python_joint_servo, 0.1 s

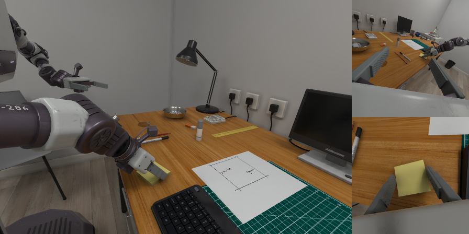R joints 32 70 -61 117 -27 -32 -96, 493 -298 16, 60 22 -77, 34 -94 0, 75. L joints 2 79 -61 142 27 2 -138, 370 144 206, 65 -76 -7, -76 -65 5, 104. Torso joints 667. Camera 346 -697 348, 45 83 -34, 89 -46 4
right.servo_j([0.552, 1.216, -1.057, 2.040, -0.475, -0.559, -1.673])
right.gripper.move(0.075)
left.servo_j([0.041, 1.385, -1.063, 2.484, 0.464, 0.032, -2.416])
left.gripper.move(0.104)
torso.move(0.667)

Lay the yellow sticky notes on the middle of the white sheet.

right.servo_j([0.563, 1.220, -1.053, 2.049, -0.495, -0.560, -1.656])
right.gripper.move(0.065)
